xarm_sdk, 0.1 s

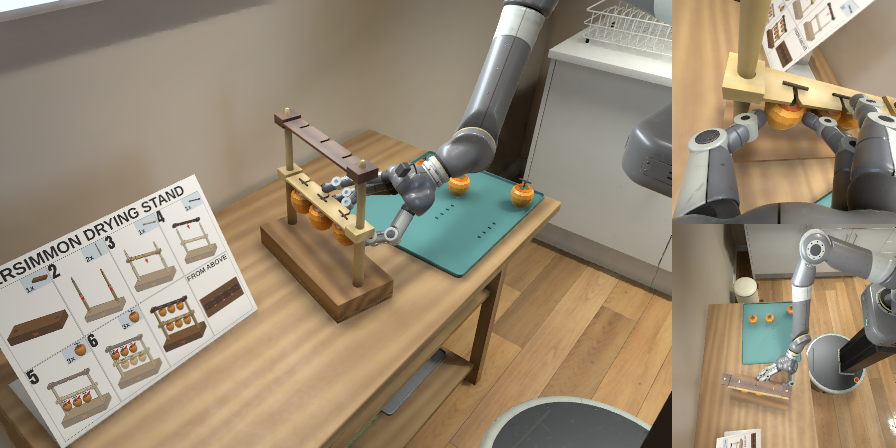R 539 351 954, 37 77 -53, 92 -21 33, 48, tips 0 -36 176, 30 94 177, 0 35 178, -30 94 176. Camera -125 995 1622, 61 -54 -58, -66 -75 1
arm.set_servo_cartesian([538.8, 350.7, 953.9, 147.6, -51.3, 103.5])
arm.set_gripper_position(266)
arm.move_thumb(0.0, -35.7, 175.6)
arm.move_index(30.3, 94.2, 176.6)
arm.move_middle(0.0, 35.2, 178.1)
arm.move_ring(-30.3, 94.1, 175.9)

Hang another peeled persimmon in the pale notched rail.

arm.set_servo_cartesian([538.9, 350.6, 953.9, 147.6, -51.3, 103.5])
arm.set_gripper_position(293)
arm.move_thumb(0.0, -38.0, 175.6)
arm.move_index(30.3, 94.8, 176.2)
arm.move_middle(0.0, 37.4, 178.1)
arm.move_ring(-30.3, 94.2, 175.8)
